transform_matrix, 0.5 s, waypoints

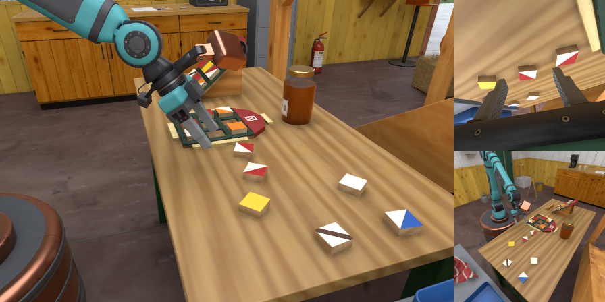R 733 37 87, 57 -4 -82, 8 100 1, 67. Camera 815 -597 404, -6 87 -49, 100 7 0
matrix: -0.821 0.078 0.566 0.733 0.069 0.997 -0.037 0.037 -0.567 0.009 -0.823 0.087; gripper: 0.067

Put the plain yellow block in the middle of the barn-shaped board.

matrix: -0.702 0.459 0.545 0.802 0.362 0.889 -0.282 -0.082 -0.613 -0.001 -0.790 0.070
